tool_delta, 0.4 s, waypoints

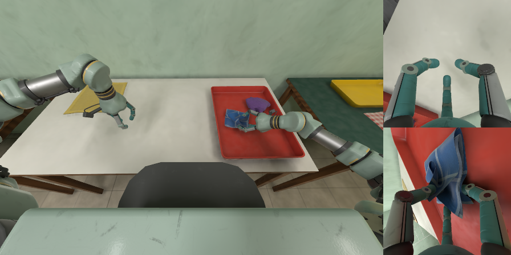R 282 553 424, -55 67 49, 13 66 -74, 50, tips 0 -34 147, 28 14 145, -29 17 147. L -296 450 355, 0 100 0, -97 0 24, 37, tips 0 26 146, 23 -13 146, -23 -13 147. Base. Head 0 54. Camera 588, 0 82 58, 100 0 0

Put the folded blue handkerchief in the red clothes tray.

R505516467500500501511t500500500i509513503m500500500 L500500500500500500501t500500500i500500500m499500500
